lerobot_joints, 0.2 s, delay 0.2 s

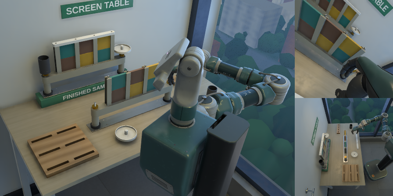R joints 86 118 -82 126 -105 57 -150, 351 -468 223, 4 -1 -100, 96 -28 4, 39, tips 15 20 125, 24 74 125, 6 74 125, -10 40 66, -22 40 59. Torso joints 641. Base. Camera -298 678 1073, 47 -67 -58, -78 -62 7
{"j1.pos": 85.7, "j2.pos": 117.8, "j3.pos": -82.5, "j4.pos": 126.1, "j5.pos": -104.8, "j6.pos": 56.7, "j7.pos": -149.6, "grip.pos": 40, "thumb_x.pos": 15.2, "thumb_y.pos": 20.0, "thumb_z.pos": 124.5, "index_x.pos": 23.7, "index_y.pos": 73.7, "index_z.pos": 125.2, "middle_x.pos": 5.8, "middle_y.pos": 73.6, "middle_z.pos": 124.9, "ring_x.pos": -9.6, "ring_y.pos": 39.9, "ring_z.pos": 65.7, "little_x.pos": -21.9, "little_y.pos": 39.9, "little_z.pos": 58.8, "t1.pos": 640.8, "forward.pos": 0.0, "left.pos": 0.0, "turn_left.pos": 0.0}

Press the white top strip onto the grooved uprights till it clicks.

{"j1.pos": 82.6, "j2.pos": 126.1, "j3.pos": -98.7, "j4.pos": 130.9, "j5.pos": -117.2, "j6.pos": 41.4, "j7.pos": -146.3, "grip.pos": 40, "thumb_x.pos": 15.4, "thumb_y.pos": 20.1, "thumb_z.pos": 124.5, "index_x.pos": 23.7, "index_y.pos": 73.2, "index_z.pos": 125.7, "middle_x.pos": 5.8, "middle_y.pos": 73.2, "middle_z.pos": 125.3, "ring_x.pos": -9.6, "ring_y.pos": 39.8, "ring_z.pos": 65.8, "little_x.pos": -20.9, "little_y.pos": 38.9, "little_z.pos": 59.5, "t1.pos": 640.8, "forward.pos": 0.0, "left.pos": 0.0, "turn_left.pos": 0.0}
